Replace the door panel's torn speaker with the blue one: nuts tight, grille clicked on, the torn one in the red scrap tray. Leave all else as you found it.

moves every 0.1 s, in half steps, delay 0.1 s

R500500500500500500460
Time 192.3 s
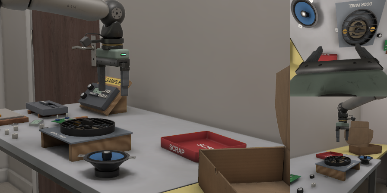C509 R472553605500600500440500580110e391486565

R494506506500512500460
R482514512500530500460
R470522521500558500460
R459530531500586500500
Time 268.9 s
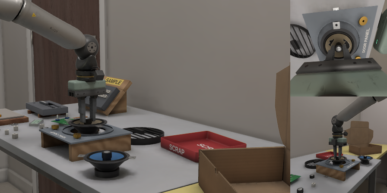C509 R451577621500600500420500440025e383486571

R500448500
R500466500
hold
R500494500
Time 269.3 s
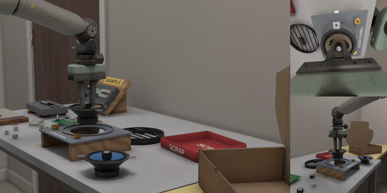C509 R451566621500600500420500440025e383485565

hold
hold
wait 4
Re491500511
hold
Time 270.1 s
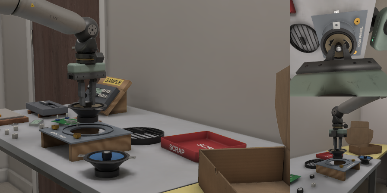C509 R451566621500600500420500440025e383485565

R498496503e488502516
Re485502519
Re481502526
R502496494e479502525
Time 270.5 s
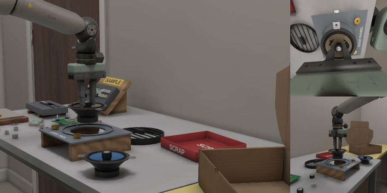C509 R451566621500600500420500440025e380486569

R505494482e487502506
R509490463e495498485
R516488441e487498491
R527488429e486500500
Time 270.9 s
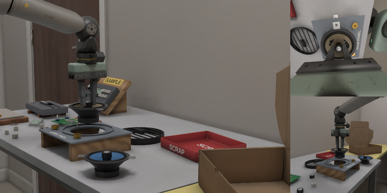C509 R452565616500600500420500440025e377486570

R544488428e512498484
R562490433e553496451
R573492449e593500407
R581494466e614512397
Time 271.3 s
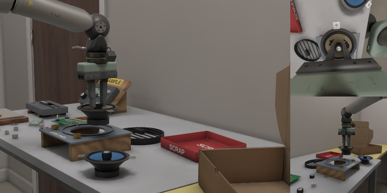C509 R463563601500600500420500440025e381485565

R587496480
R591500487
R594502494
R596504502
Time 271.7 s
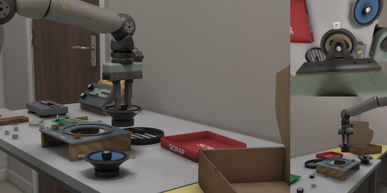C509 R482563596500600500420500440025e406490546

R594506513
R590510522
R588512533
R585512538
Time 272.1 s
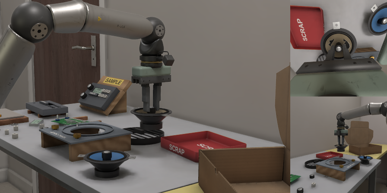C509 R503566599499600499420499440025e428501545

R583514541
R583514541
R581512540
R573510538
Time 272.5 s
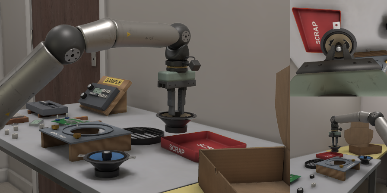C509 R522571607499600499420499440025e446514554

R554506530
R535500520
R516494508
hold
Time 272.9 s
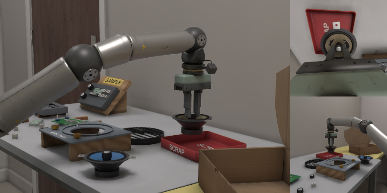C509 R532573612500600500420500440025e455527567

hold
hold
hold
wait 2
R500494500
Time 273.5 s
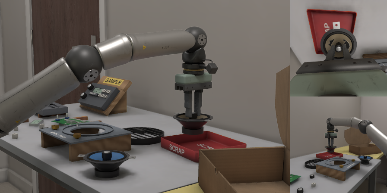C509 R532573613500600500420500440025e455528567

hold
hold
hold
R498510499
R498528499
